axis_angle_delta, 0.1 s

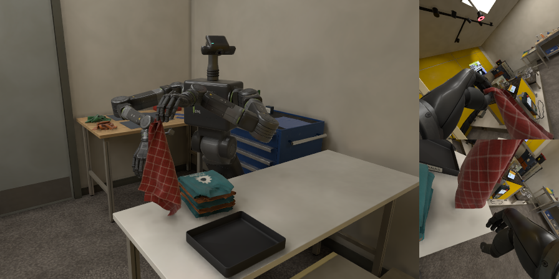R 490 -19 938, 0 0 -100, 91 40 -1, 39, tips 15 20 124, 21 74 125, 4 74 125, -13 75 122, -28 76 110. L 590 157 1224, 70 4 -71, -71 -4 -70, 0, tips 16 -46 121, 21 -58 125, 4 -54 123, -13 -53 122, -28 -55 109. Base. Camera 1423 885 1482, -81 -51 -29, -54 84 2

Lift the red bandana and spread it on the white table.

right position: 0.0 0.0 0.0; gripper: 3.9; thumb: 0.0 0.0 0.0; index: 0.0 0.0 0.0; middle: 0.0 0.0 0.0; ring: 0.0 0.0 0.0; little: 0.0 0.0 0.0
left position: 0.0 -0.1 0.9; rotation: 0.02 -0.98 -0.19 1.4; thumb: 0.2 -1.0 -0.5; index: -0.1 1.1 -0.4; middle: 0.0 0.1 -0.1; ring: 0.0 -0.1 0.0; little: 0.0 0.0 0.0
